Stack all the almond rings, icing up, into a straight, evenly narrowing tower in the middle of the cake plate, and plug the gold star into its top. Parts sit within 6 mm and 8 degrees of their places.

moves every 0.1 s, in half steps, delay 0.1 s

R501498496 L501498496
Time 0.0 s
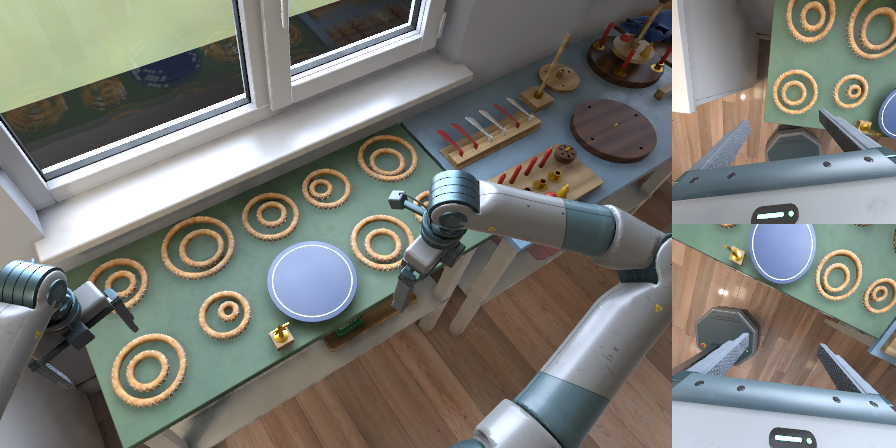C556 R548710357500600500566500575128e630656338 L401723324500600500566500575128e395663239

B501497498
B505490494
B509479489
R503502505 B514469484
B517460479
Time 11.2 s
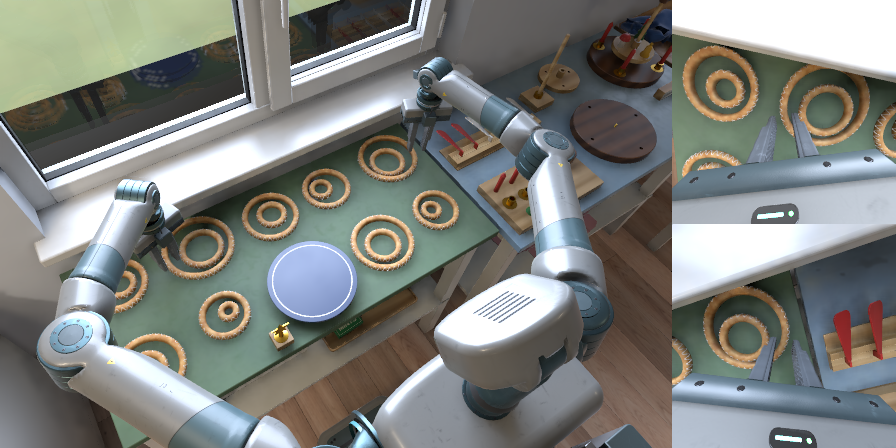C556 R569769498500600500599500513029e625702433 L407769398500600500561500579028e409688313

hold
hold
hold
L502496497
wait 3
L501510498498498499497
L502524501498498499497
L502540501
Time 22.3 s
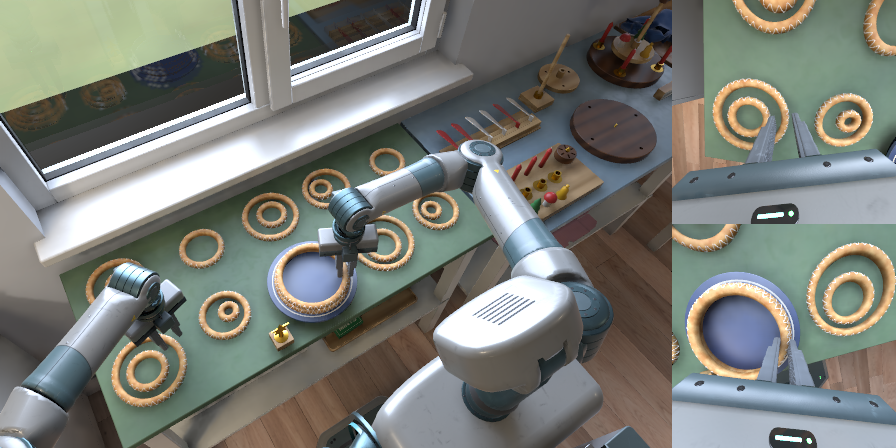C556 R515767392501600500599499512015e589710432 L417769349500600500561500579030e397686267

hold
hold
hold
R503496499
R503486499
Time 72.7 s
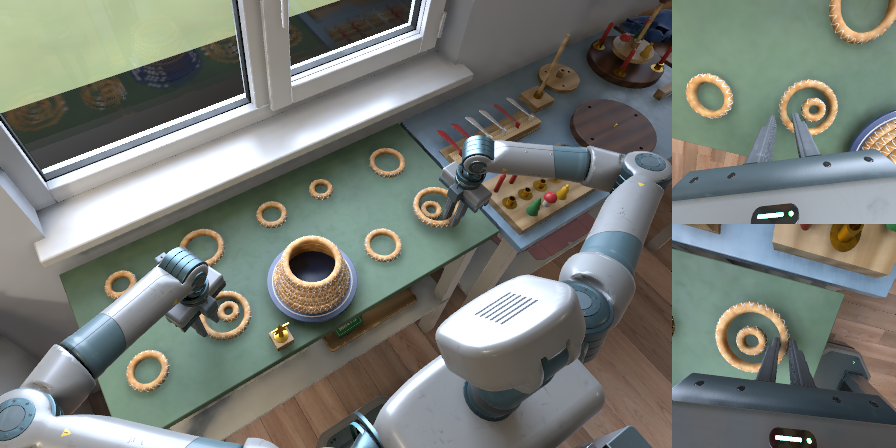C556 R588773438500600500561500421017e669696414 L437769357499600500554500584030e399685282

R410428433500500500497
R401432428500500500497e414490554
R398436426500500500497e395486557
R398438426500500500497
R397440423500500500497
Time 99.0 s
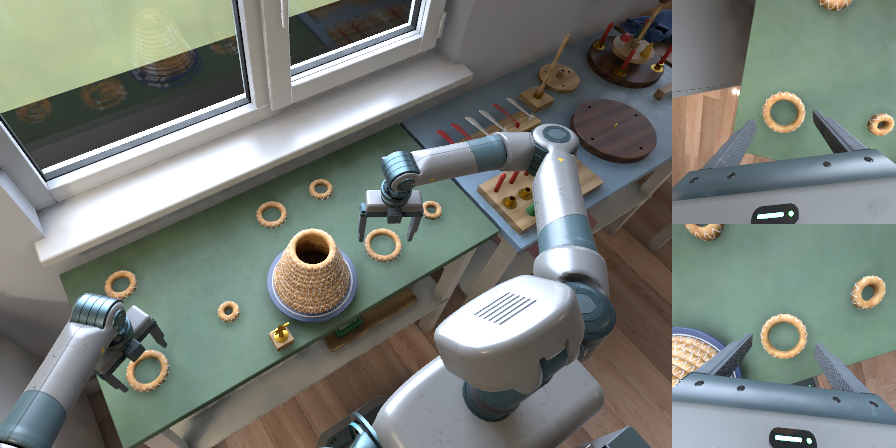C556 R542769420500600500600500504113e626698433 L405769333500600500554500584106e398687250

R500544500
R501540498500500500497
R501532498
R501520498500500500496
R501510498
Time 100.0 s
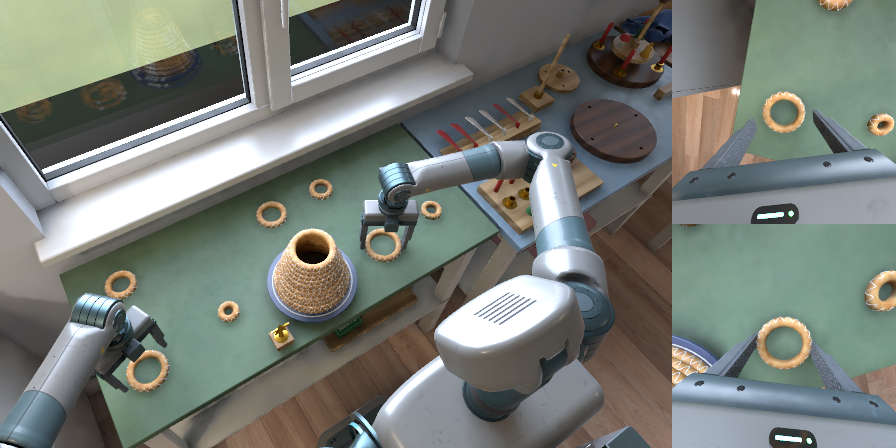C556 R542779420500600500600500504100e625703433 L405769333500600500554500584106e398687250

hold
R501498498500500500497
hold
R500496500500500500497
R500482500
R497462501500500500497
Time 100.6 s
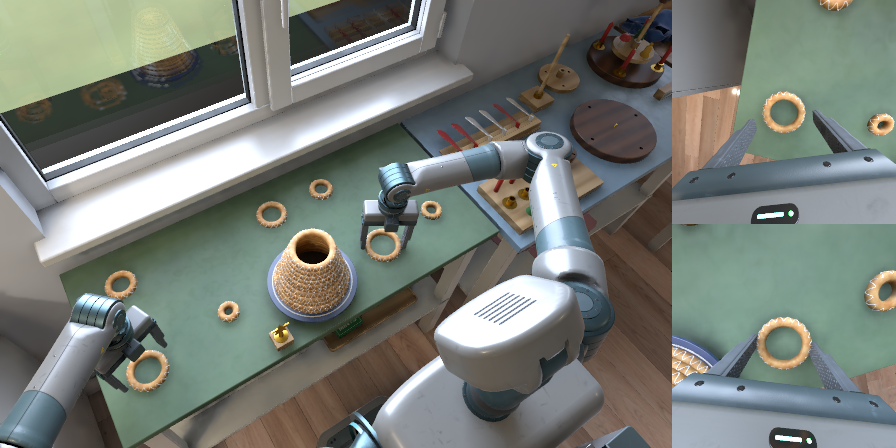C556 R542779420500600500600500504097e625703433 L405769333500600500554500584106e398687250

R482430498
R467400496
R448380496e445436515
R439372495
R433370493
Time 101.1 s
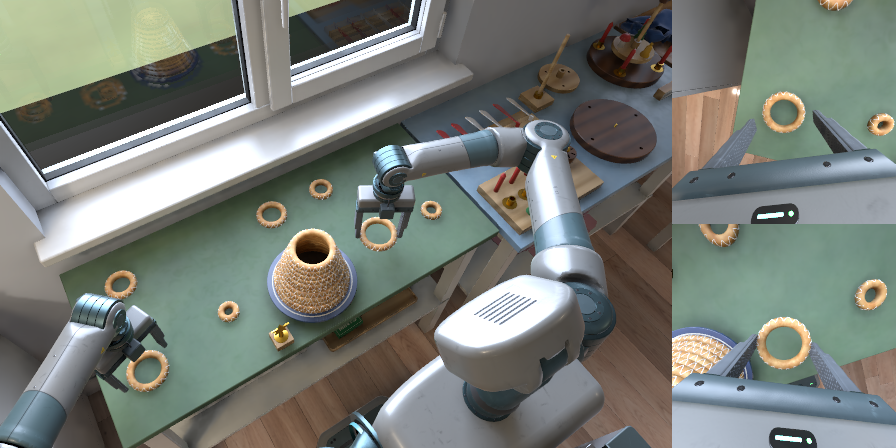C556 R536762419500600500600500504097e621696434 L405769333500600500554500584106e398687250

R431370489
R428374483
R423380472
R416392456
R412408437
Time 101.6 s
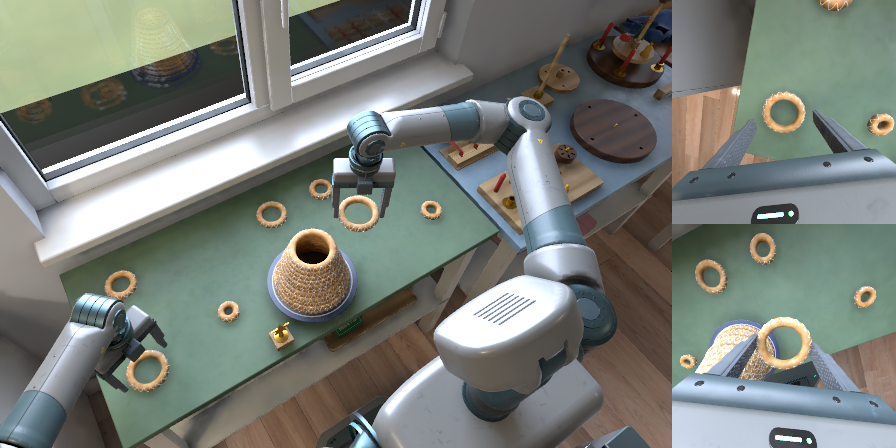C556 R521737416501600500600499504097e604682436 L405769333500600500554500584106e398687250

R410434417e386452482
R411460401e385460477
R415486392e382480473
R423504394e391492471
R444520417
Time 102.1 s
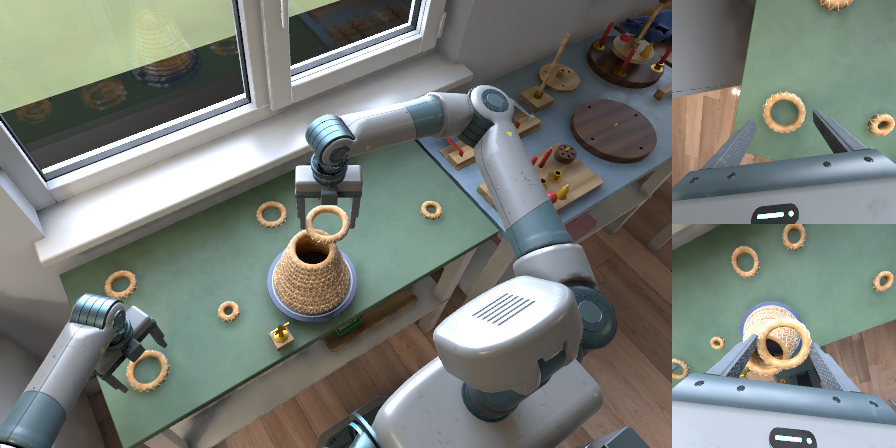C556 R502726398501600500600499504097e581672432 L405769333500600500554500584106e398687250

R465530447
R486524474
hold
hold
hold
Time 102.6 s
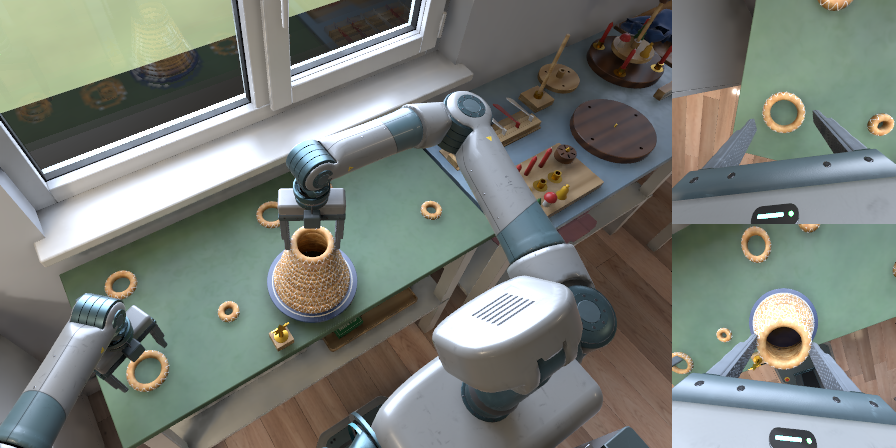C556 R496731390501600500600499504097e570674429 L405769334500600500554500584106e398687250

hold
R502500497 L503510499500498500497
R502502497 L503524499
R502506497 L503538499500500500497
R504508498 L502544501e498508511
L503540499502500501497
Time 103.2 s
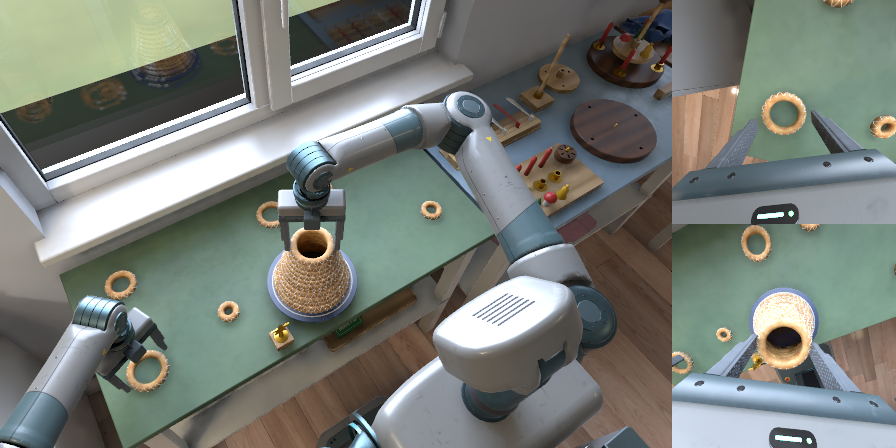C556 R496731389501600500600499504097e570674429 L405772333500600500553500585100e398688250

R503502499 L503530499
L503520499
L502510501500500500500
hold
hold
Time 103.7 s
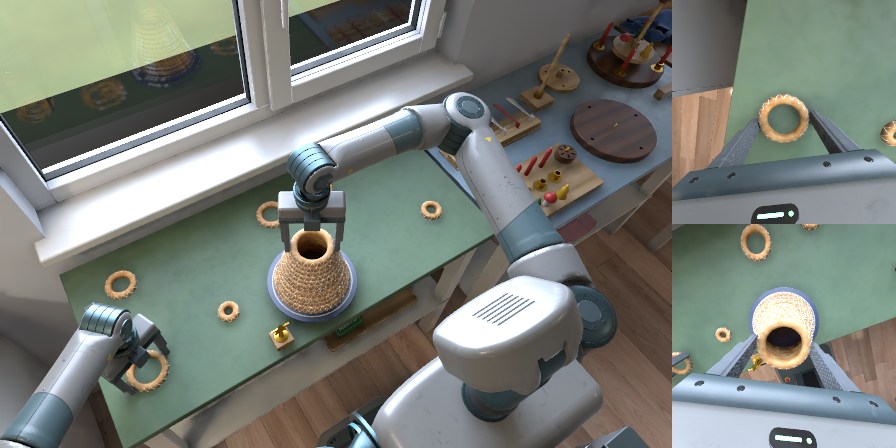C556 R496732389501600500600499504097e570675429 L405779334500600500553500585097e398689251

hold
R503498499500500500514 L503498499500500500497
hold
L503498499500500500497
hold
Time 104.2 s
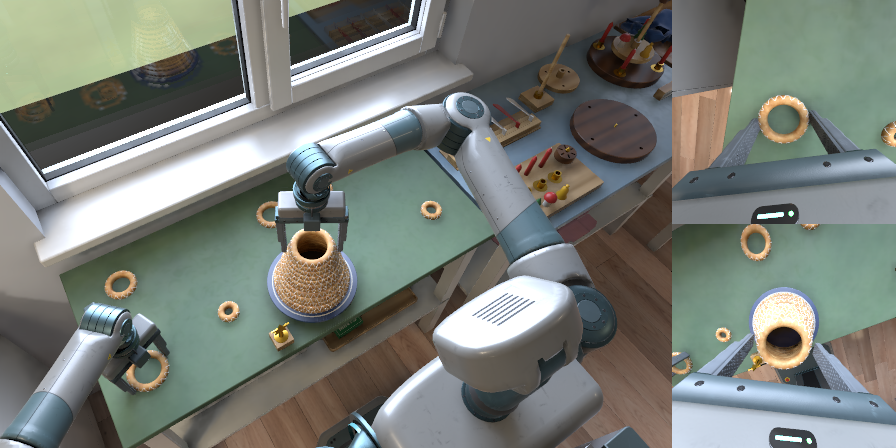C556 R496732389501600500600499504111e570675429 L405779334500600500553500585094e398690251

L501498498500500500497
hold
R503496499 L503494499500500500497
R503482499 L504482500
R503468502 L511462505500500500497
R503460518 L533440519
R502466542502500501497 L560422536
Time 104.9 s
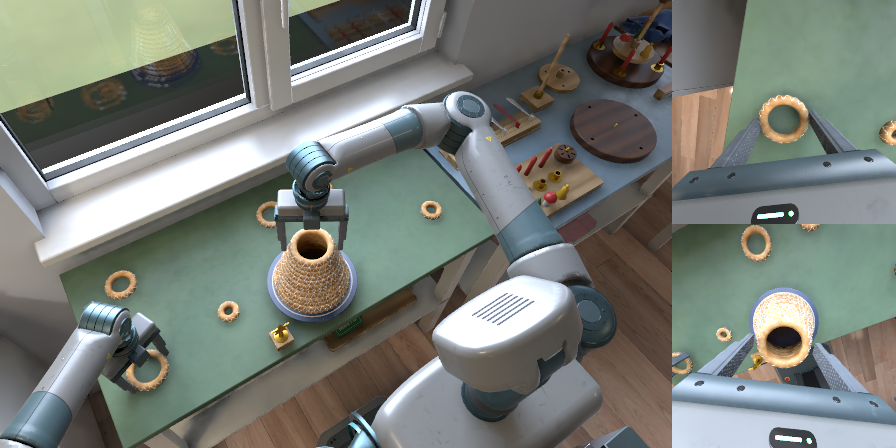C556 R495730389501600500600499504111e570673429 L405777334501600500553500585090e398689251

R499492575502498501500 L585416549
R497522602499496502497 L598416558499500502497
R488548616499496502500 L605418562e499464592
R477562618500496500497 L606418565e502460598
R461572613502494501500 L609418564e505458600
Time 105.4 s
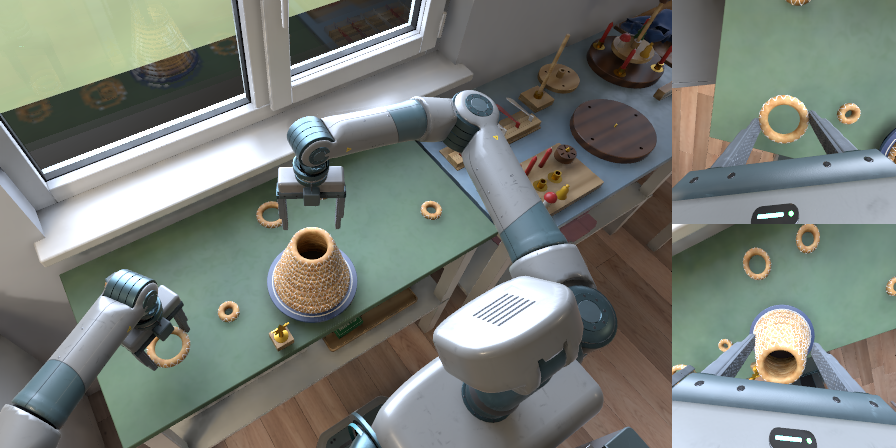C556 R494730404500600499600500506105e575675431 L421761343500600500553500585090e397684262

R448578604503494502496 L607418563e510458604
R436582594503494502500 L607420563e517452608
R427584589 L609420564
R421586583502496501500 L610420565
R417586578503494502500 L611422564
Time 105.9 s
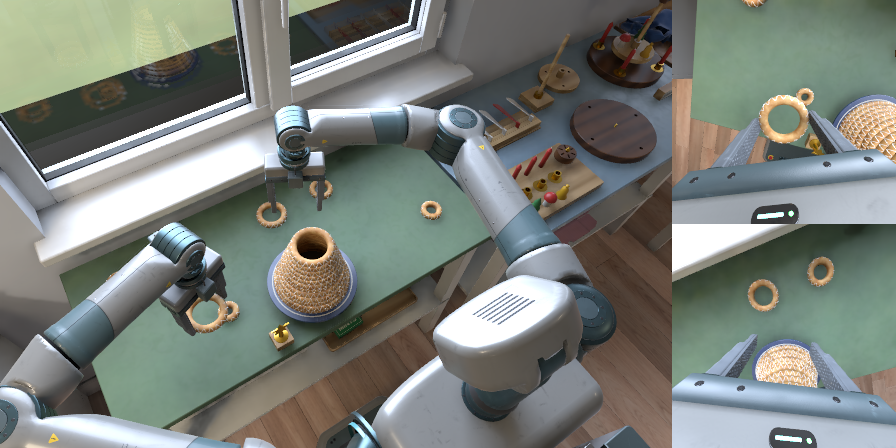C556 R483746425501600499600500509098e568684429 L442745357500600500553500585090e400674284

R421588573 L611424564
R428588565503496502500 L612428566e551448613
R448578545 L614432567e559448613
R470562526503498502500 L617436569e566452613
R486538510 L621446570e573458613
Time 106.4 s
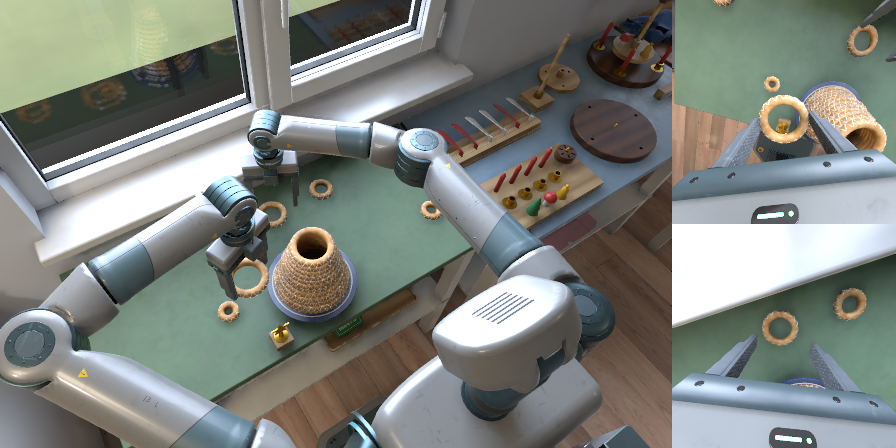C556 R468764440501600499599500512098e551693421 L464730371500600500553500585090e409663307

L623458571e579468611
L623480571e582480609
R501500498 L616500567e581494601
L588518551e562506577
L555528533
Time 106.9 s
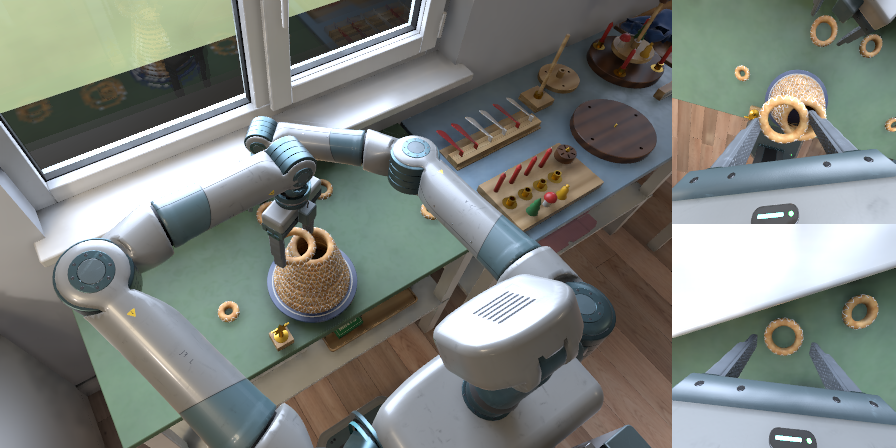C556 R466769442500600500599500513098e549696419 L489723385500600499553501585090e425656330

L526524514
hold
hold
hold
hold
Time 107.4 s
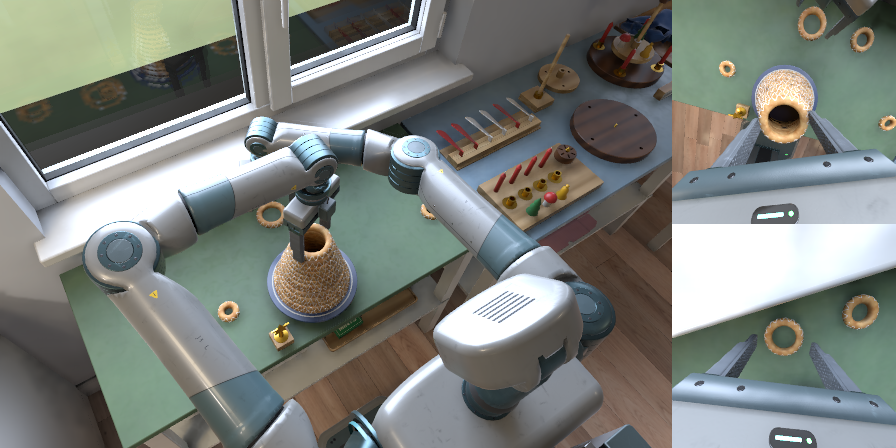C556 R466769442500600500599500513098e549696419 L496727390500600500553500585090e430658336

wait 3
R500498496 L500500496
hold
hold
L501498498
hold
R503496499
R503498499500500500497
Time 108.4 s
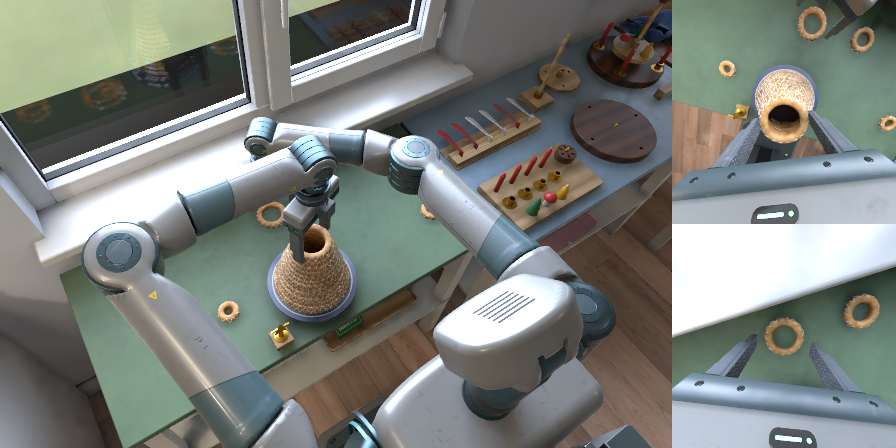C556 R466769441500600500599500513098e549696419 L495727389500600500553500585090e430658336

R502510501 L503498499
R501522503500500500497 L506500499
R502536501500500500497 L506504499
R502542501500500500497 L504508500
R503538499500500500497 L503506499
